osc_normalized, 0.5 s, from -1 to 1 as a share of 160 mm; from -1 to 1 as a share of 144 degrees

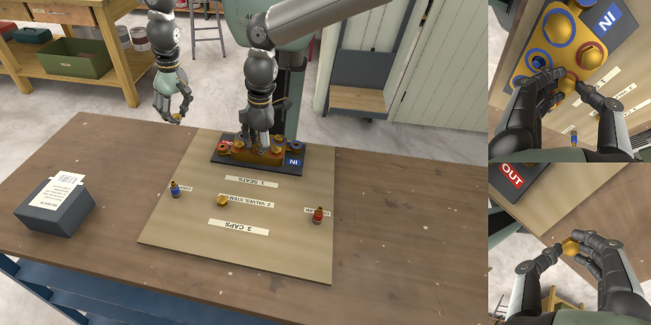R 389 -227 121, 3 -4 -100, 84 -55 5, 22, tips 0 -19 145, 23 12 145, 0 21 147, -23 14 145. L 423 26 74, 1 -1 -100, 82 57 0, 23, tips 0 17 144, 23 -14 145, 0 -24 147, -23 -14 145. Base. Camera 1013 141 618, -68 -18 -71, -24 97 -2

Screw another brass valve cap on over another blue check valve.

[0.000, 0.000, 0.000, 0.000, 0.000, 0.000, 0.87, 0.000, 0.000, 0.000, 0.000, 0.000, 0.000, 0.000, 0.000, 0.000, 0.000, 0.000, 0.000, -0.001, -0.015, 0.002, 0.001, -0.002, -0.437, 0.87, 0.000, -0.013, 0.002, 0.000, 0.008, 0.000, 0.000, 0.007, -0.001, 0.000, 0.008, 0.000, 0.000, 0.000, 0.000]
